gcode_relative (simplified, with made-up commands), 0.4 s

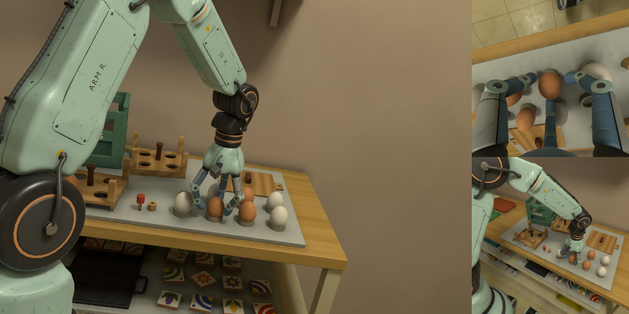R 327 -286 50, 0 0 -100, 71 70 0, 52, tips 0 -34 146, 30 17 146, -29 17 146. Base. Camera -518 -192 488, 93 -13 -35, -7 -98 18

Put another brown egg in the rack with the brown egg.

G91 G1 X0.3 Y-0.4 Z-5.2 A0.0 B0.0 C0.0 S47.6
M100 (thumb) 0.0 6.0 0.0
M100 (index) -5.0 -2.6 0.0
M100 (middle) 5.4 -3.5 0.0
